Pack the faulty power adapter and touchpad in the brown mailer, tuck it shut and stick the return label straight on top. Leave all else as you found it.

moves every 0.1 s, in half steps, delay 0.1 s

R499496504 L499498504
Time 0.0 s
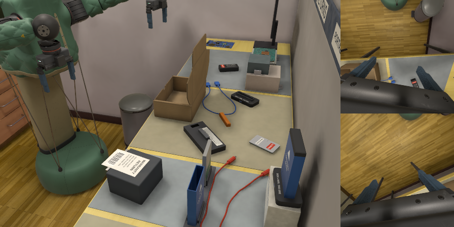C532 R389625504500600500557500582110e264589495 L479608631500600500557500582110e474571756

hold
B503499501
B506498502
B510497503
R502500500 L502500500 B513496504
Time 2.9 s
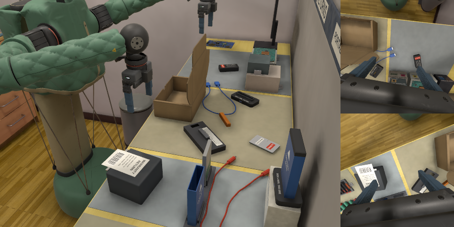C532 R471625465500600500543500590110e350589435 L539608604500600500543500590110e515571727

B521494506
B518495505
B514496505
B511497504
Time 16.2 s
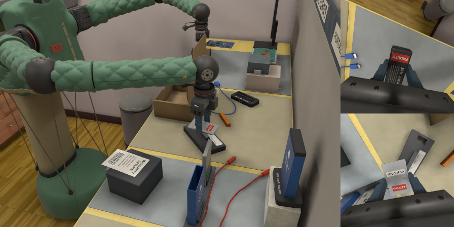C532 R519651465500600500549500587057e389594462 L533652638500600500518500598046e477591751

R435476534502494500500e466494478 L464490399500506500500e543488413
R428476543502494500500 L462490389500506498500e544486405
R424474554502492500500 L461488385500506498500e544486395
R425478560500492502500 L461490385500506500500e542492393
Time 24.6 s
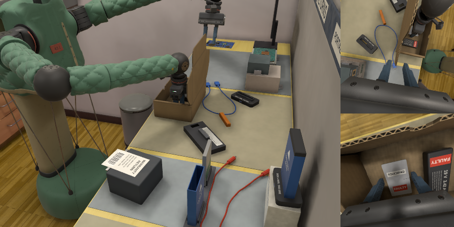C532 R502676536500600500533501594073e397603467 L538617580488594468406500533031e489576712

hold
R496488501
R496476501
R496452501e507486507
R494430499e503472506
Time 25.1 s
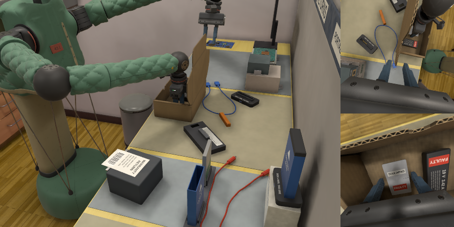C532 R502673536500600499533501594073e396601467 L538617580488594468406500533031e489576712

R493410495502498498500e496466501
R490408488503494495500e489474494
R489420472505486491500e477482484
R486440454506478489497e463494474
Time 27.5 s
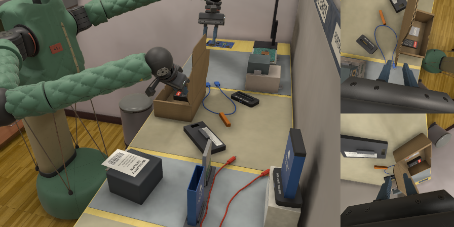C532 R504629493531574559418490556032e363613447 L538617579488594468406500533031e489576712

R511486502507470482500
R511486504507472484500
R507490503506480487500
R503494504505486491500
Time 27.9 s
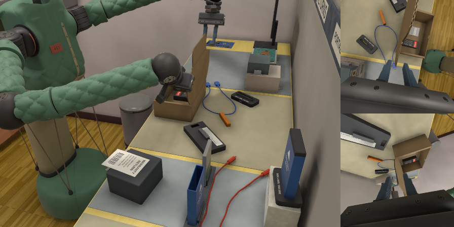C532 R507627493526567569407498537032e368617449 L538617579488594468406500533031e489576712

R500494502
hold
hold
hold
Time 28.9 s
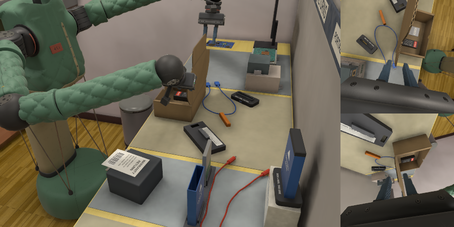C532 R507627493525565571406500533032e369618449 L538617580488594468406500533031e489576712

hold
R499500508 L496504499
R502506514500500500496 L495512497500500500497
R506516523 L495526493
R508524531500500500494e527512514 L494534491
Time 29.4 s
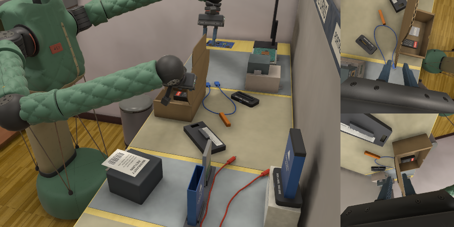C532 R508628495525565571406500533028e370619450 L537620578488594468406500533030e489577711

R508526535 L494540487500500498493
R508524533 L494536487498500498492
R507518525 L493528493
R505510517 L495516497
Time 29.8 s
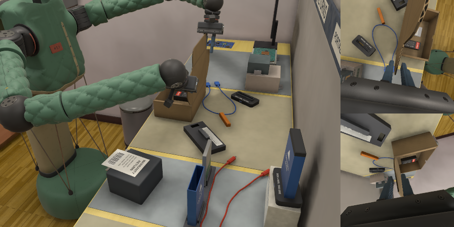C532 R510634501525565571406500533022e371621451 L536628576489594467406500534020e490580710

L498504498500500500500
R497498505500500500497 L496498501
R496496501500500500497
L498496502500500500492
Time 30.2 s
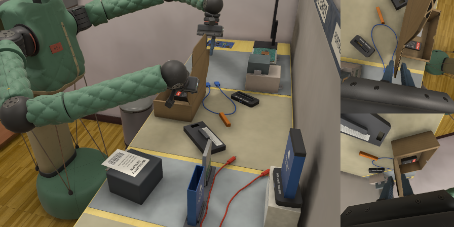C532 R510635502525565572406500533019e372621451 L536629575489594468406500534020e491581710

R498498502498500500492
L498498502500500500492
R498496502500500498496 L498496502500500500495
hold
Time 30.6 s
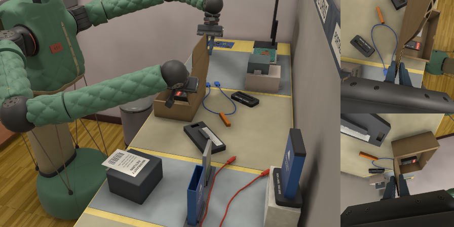C532 R510635502525566571406500533004e372621451 L536629575488594468406500534004e491581710

R498496500500500500497 L498496502500500500497
hold
R496496503500504500500 L496498503500496500500
R495496505500510500500 L492498503500490498500
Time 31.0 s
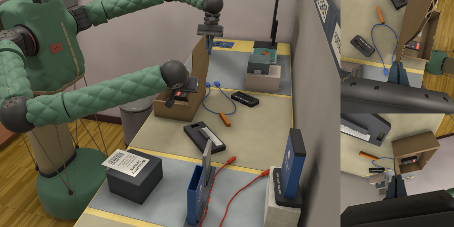C532 R510635502526565571406500534002e371621451 L536629575489594468406500533003e491581710

R489496506500518498500 L489498504500482498500
R487498508500524498500e474500488 L487498504500474498500
R483498509500532498500 L482498503498468498500e496490503
R484498511500536498500 L482498503498464498500
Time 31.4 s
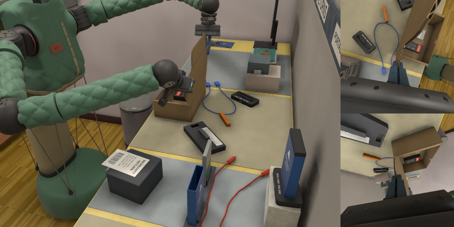C532 R508635503538565566413502549002e363620447 L534629576496594465401502516003e489578714

R486498513500538498500 L482498503498462498500
R486498513500536498500 L482498503498464498500
R486498515500536498500 L482498501498464498500
R486498515499538496500 L482498501497462496500
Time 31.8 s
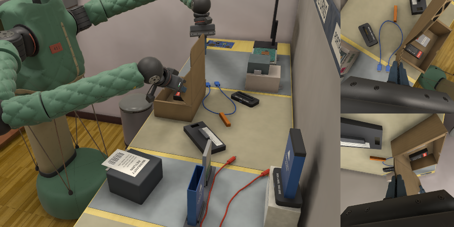C532 R505635505556564553429503571002e353618443 L531629576507593464401503490003e487574717

R486500515499538496500e485480495 L482498499498462498500
R489500516500536498500e493478497 L484498499498462498500
R489500516500536498500e498480498 L483498497498462498500e503496483
R489500516500534498500e504488499 L483500497498464498500e499482482
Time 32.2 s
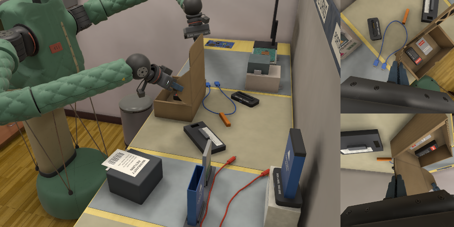C532 R503635508570562536451505587002e347613441 L527629576518592466407505463003e486571718

R491500518500534498500e509490503 L483498497498464498500
R493500518502536498500 L485498497498462498500
R493500518502536498500 L485500495496464499500
R495500519502536498500 L487500494496464499500
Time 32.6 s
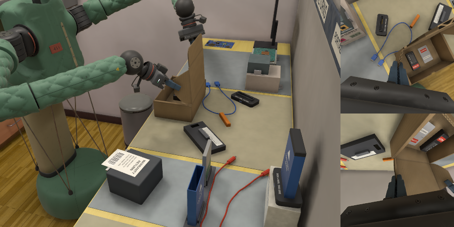C532 R501635510579560517476505597002e347612441 L524629575528591470420505440003e485565716

R495500519502536498500 L487498494496464499500
R498500521502536498500 L487498494496462499500
R497502519502536498500 L486500492496462499500e503484461
R497502519501536496500 L486500492496464499500e503484459
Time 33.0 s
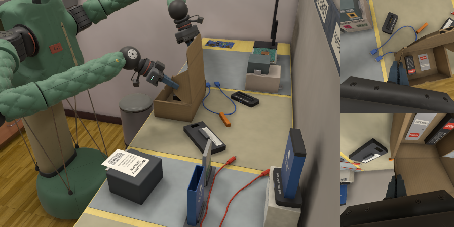C532 R500636514582557496502503600002e353614443 L522630573536590475439503421003e484561711

R499500518501536496500 L488500490496464499500e504488457
R501500518504534497500 L488498492496464499500e506494456
R501502518503532495500 L488500492493466497500e505494460
R497504517500528490500 L487502494493472493500
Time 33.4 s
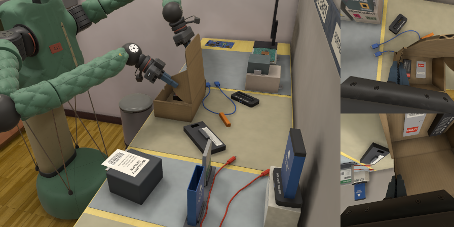C532 R500636517581554476528501596002e362617446 L520630571543588482461501408003e484557705

R492508514497520484500 L482506499491480485500
R488512512495512481500e509528505 L476510504491488481500
R481516509492504475500 L473516507490494475500
R479518508489500472500 L473518509489500472500
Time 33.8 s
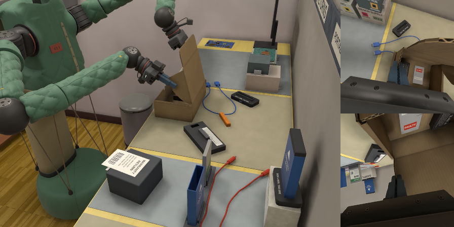C532 R498639519585541466538498593002e364622447 L516633571557580482471499404003e483556704

R481522507487498470500 L473522511488504468500e506512497
R483522507487498470500 L475524510490504469500e509516494
R483522507487496474500 L477522510491504471500e511522492
R485520505488496478500 L481520509493504475500e513528492
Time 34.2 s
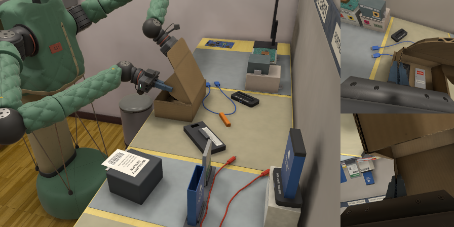C532 R495643520592519466535498594002e359631447 L511637573573564476469499405002e484557705

R489514504489496484500 L485516509495504481500e511524492
R492508503492496489500 L491508506498504488500
L494502503499502496500
hold
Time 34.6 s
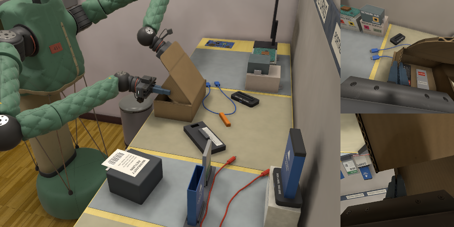C532 R493645520594508467533500594002e355636446 L509640574578556472467500406002e485560704

hold
L498498502500502500514
hold
hold
hold
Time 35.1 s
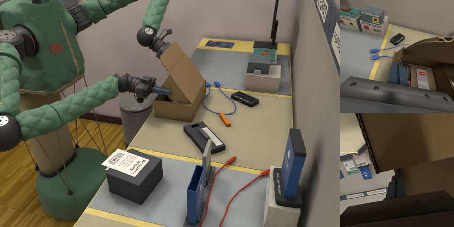C532 R493646520594508467533500594002e355636446 L509640574578556472466500406015e485560704

L498496502
L491492506
L483486509
L476476514502502502500
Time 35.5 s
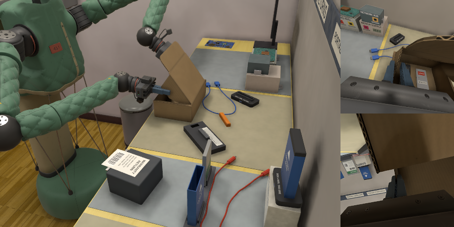C532 R493645520594508467533500594002e355635446 L508639574578556472466500406016e485560705

L475466519503506504500e489482518
L486458523505512505500
L502456524510518508500
L522456522514524512500
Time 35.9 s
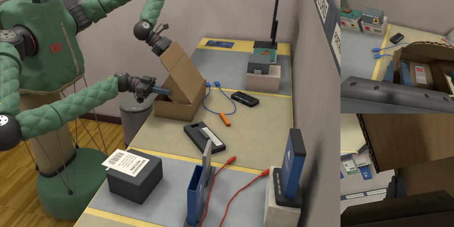C532 R493645520594508467533500594002e356635446 L505633578575559469461502408016e481555713

L534458520517530515508
L535462514517532515500e479484544
L534464510517532515517e482484526
L529468503517532515500e488486512
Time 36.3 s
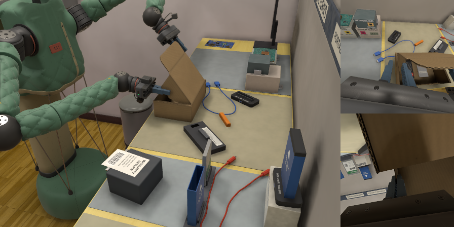C532 R493645520594509467533500594002e355635446 L511625581561570462442507419033e476551724

L526470497517530515511
L523472492517530515500
L520474486517532515510
L517480483517532515500
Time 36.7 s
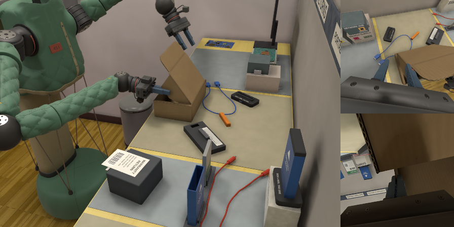C532 R493645520594508467533500594002e356635446 L517619580544581460425509435053e475549725

L512482478517532515511
R498498502500500500500 L508484474517532515500e521512449
L505486471517532513510e523512445
L502488467517532513500e525516437
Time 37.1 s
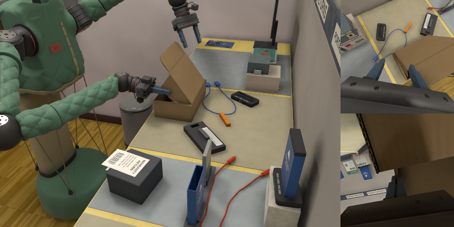C532 R493645520594508467533500594002e356636446 L520616575525589462411506454074e478550717

L500492465517530515510
L496496466517530515500
L494494465517532515508
L490498465515532516500
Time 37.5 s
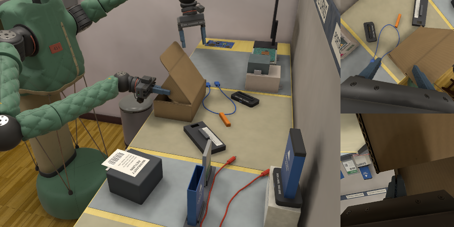C532 R493646520594508467533500594002e356636446 L520615568508595470403500475093e482553705

L487498464515532516503
L487500464517532513500
L485498464517530513500
L484500468517530513500
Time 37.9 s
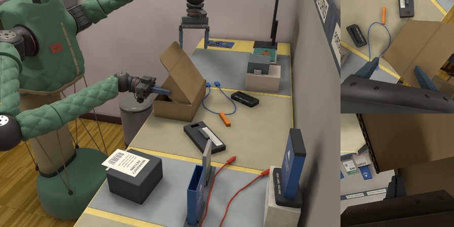C532 R493646520594508467533500594002e356636446 L518615560492598481400491498096e485556690

L483502471517530515500e509520405
L483502471517532515500e505518404
L481502473517530513500
L482502477515528514500
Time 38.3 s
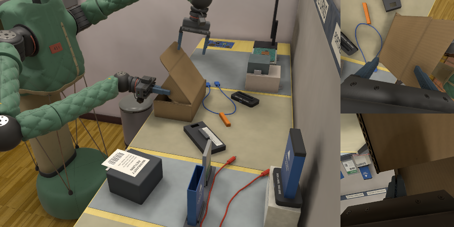C532 R493646520594508467533500594002e355635446 L515616553478598496404479518096e486558674

L485500482514526512500
L488498490510520508500
L491500494507512505500
R501498504
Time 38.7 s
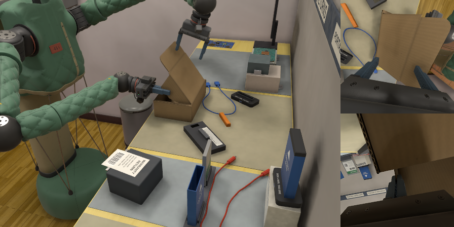C532 R493646520594508467533500594002e356635446 L512617549472595509410470531096e486560664

hold
L499496504500500500500
hold
hold
L497500505
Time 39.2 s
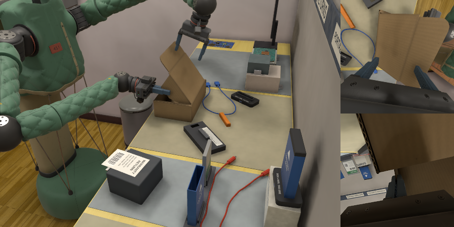C532 R493646520594508467533500594002e356636446 L512617548471595510410469532096e486560663

L491504506
L485508509
L478514512
L474520515
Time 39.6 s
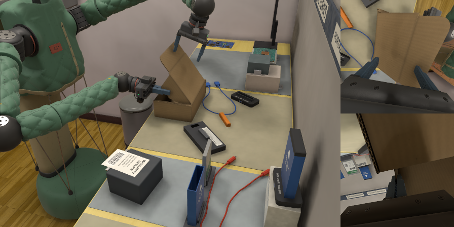C532 R493646520594508467533500594002e356636446 L509619549471595510410469532096e486560665

L472524515
L472526513
L472528513
L473530511
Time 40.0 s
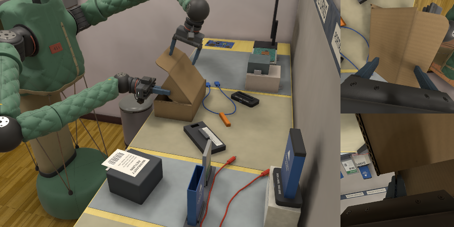C532 R493646521594506468532500595003e355636446 L504624551471595510410469532095e487562669

L479532510e505516493
L489538506
L499540504
L506542501
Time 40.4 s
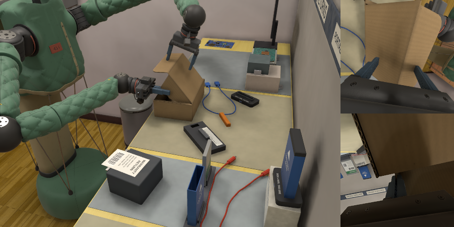C532 R493646521595506468532500595003e355636446 L502631552470595510410469532096e488564669

L512540500500500500496
L514532498
L512522500500500500492
L508514501500500500494
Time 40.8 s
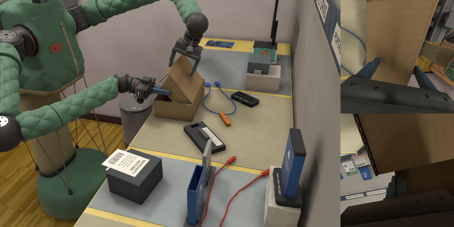C532 R493646520594508468532499595002e355636446 L505637551469594511411467531089e489568667

L504508501498500500495
hold
R498496502498502500511 L501502504
L501502504500500498500
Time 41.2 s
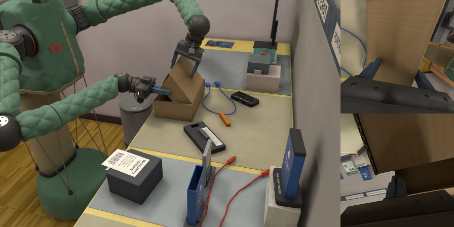C532 R493646520594509468532500595002e355636446 L505638551468594511411466531085e489569667

hold
L500500502
R496496503
R483496507
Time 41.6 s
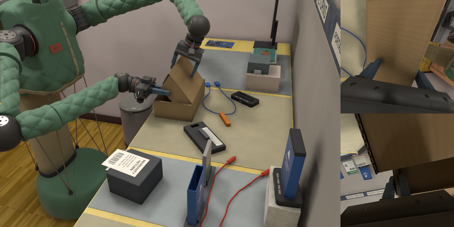C532 R493646520594509467533500594013e356636446 L505638551468594511411466531085e489569667

R464494515
R437492525e479504494
R418488529e470500491
R412486518e455496486
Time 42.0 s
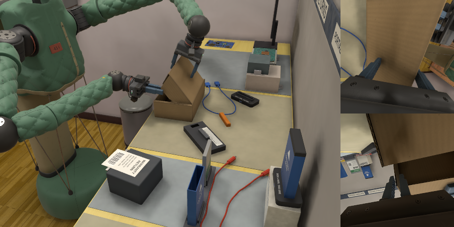C532 R481645524594509467533500594013e351636445 L505638551468594511411466531084e489569667

R418486496e440492482 L500500502500500498497
R433486457e417480478 L498502502497500494497
R450486426e398472475 L496508503496500489500
R467486427e411474481 L493514505493500481497
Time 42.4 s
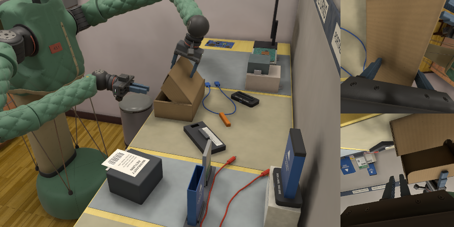C532 R468642516594509467533500594013e334631440 L505639551471595510410469532082e489568668

R479488449 L491522506489500473494
R492494475 L491528508486500468500
R499496492 L490532510485500464500e495478517
L487534508487500462500
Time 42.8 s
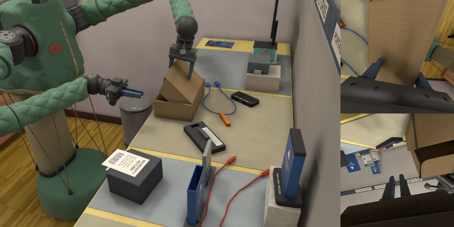C532 R465641509594509467533500594013e325629438 L503644552492600502406492533077e488564674

L487534508487500462500
L489532506488500466500
L491528506489502472500
L493520505492502477500
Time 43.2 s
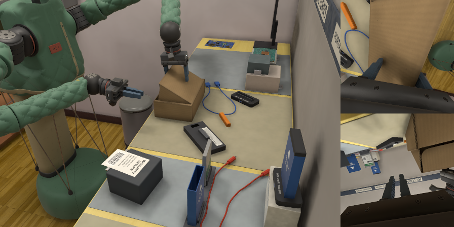C532 R465641509594509467533500594013e325629438 L501650552517598493407518533077e486558677

L495514505496500487500
L497506505499500494500
hold
hold
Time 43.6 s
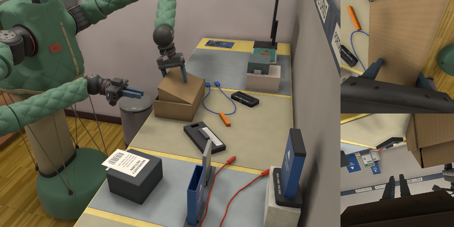C532 R465641509594509467533500594013e325629438 L500652553524597491409526532077e486557678

hold
hold
hold
R499496504
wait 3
R497498496496500503500 L497500505503500504505
R494500489493498507500 L493502505503498508519
R487504474486494513500 L487502508504498513500
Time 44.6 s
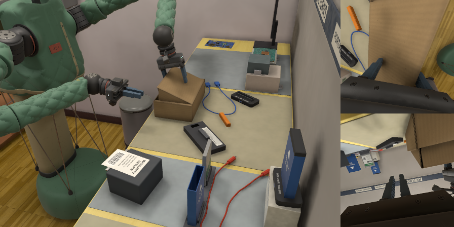C532 R465641508594509467533502594013e323628438 L500652553523597492409524532092e486557678

R481506461479490518500 L481502509507498517511
R477508449476490523500 L479506510507498519500
R474506446474488525503 L479508508507498519500
R474508444472488525500e437464499 L485514507505498517500
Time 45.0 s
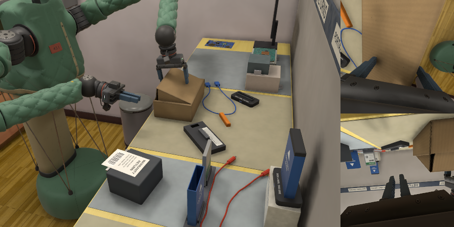C532 R461643499594517471525520595013e310622437 L497653554512599496406512531108e487560677

R476508443472488525505e445464502 L489516506505498515500
R476508443472488527500 L493518505504500513500e509526482
R476508443472488527500 L495518505504500509500
R474508444472488525500 L497512505501500508500
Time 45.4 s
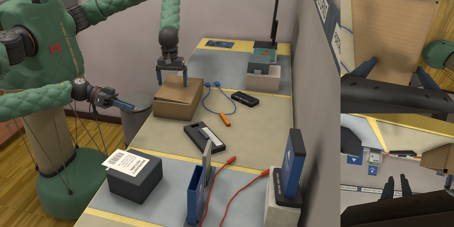C532 R456646487592529475511542590018e296614437 L495656554503600499405503531108e488563676

R474508444472488525503 L496508503
R474508444472488525500
R476508443472488525500 L496506503503500504500
R475510441472490525500 L497498505
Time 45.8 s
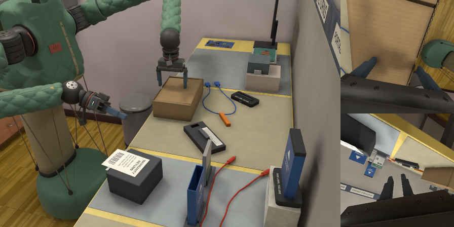C532 R451648475588540476494560580021e287611438 L495657554502600499405502531108e489564676

R473508442472490525503 L499488504501500504497
R473508442470488528500 L503470506
R473504442470488528500 L512454508500500500474
R471506442472488525500 L531448515500500500500
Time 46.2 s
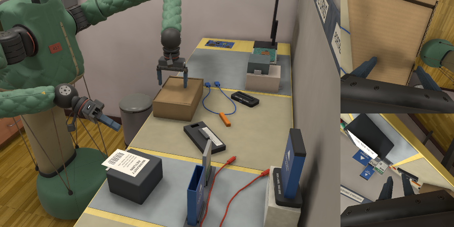C532 R446651462582551473476572565024e280610440 L496654555500600500405500531096e488563678

R471506442472488525500 L553456521500500500460
R473508442472488525500 L579466531500500500461
R473508442470490526500 L596476536500500500460e504512509
R474506446474490525500 L598482537500500500469
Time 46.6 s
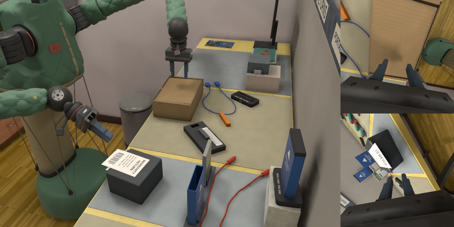C532 R441653449574559469458578547024e276609441 L508646559500600500405500531033e488563683

R477504451478490522500 L585482532500500500478
R481500463482492515500 L561484524
R488500478488496510500 L537490516
L518494509
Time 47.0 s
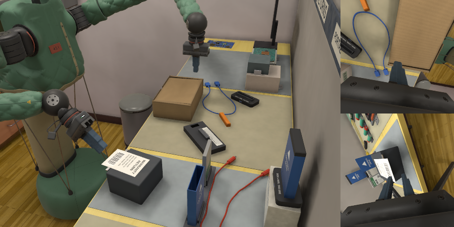C532 R437654440568564464445577532024e274610441 L524643565499600500405499531000e489564685

R498496500
L501496504
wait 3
L499498504
L499498506
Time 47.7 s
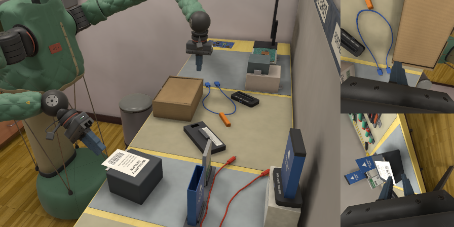C532 R436654439567565463444576531024e274609441 L526643565500600500405500531000e489564686

hold
R498496502
hold
hold
R506502499
